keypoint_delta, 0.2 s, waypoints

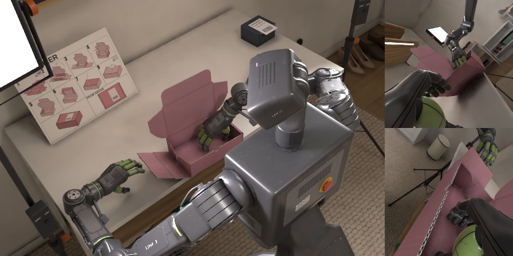R -18 1200 1078, -10 99 13, -84 -2 -54, 61, tips 13 9 123, 20 86 125, 4 84 125, -13 85 122, -27 87 109. L -299 1164 902, 40 75 53, -63 64 -44, 72, tips 15 -4 126, 21 -90 126, 4 -92 125, -12 -90 122, -27 -92 108. Base. Camera 2017, -6 72 70, 100 9 0

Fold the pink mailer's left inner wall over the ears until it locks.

R502512501499500496507502501t501501500i501498501m500500500r500500500l500500500 L501505505504496503497501499t500499499i500502500m500502500r500504500l500503501 B500500500
